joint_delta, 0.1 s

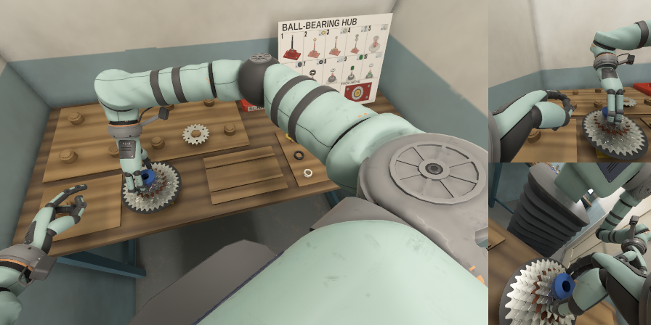R joints 78 28 -74 73 146 -98 -62, 428 -7 101, 0 0 -100, -83 55 0, 52, tips 14 7 105, 18 71 106, 3 71 105. L joints 0 23 -13 137 50 -72 65, 388 110 137, 17 -68 -71, -98 -5 -19, 0, tips 28 -65 80, 24 -92 101, 4 -34 54. Torso joints 281. Base. Camera 95 -42 577, 41 -34 -84, -58 -81 5

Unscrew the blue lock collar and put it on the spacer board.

R472584497626371730666502t499499500i500501500m500501500 L499500500498499502498500t500500500m500500500 B500500500
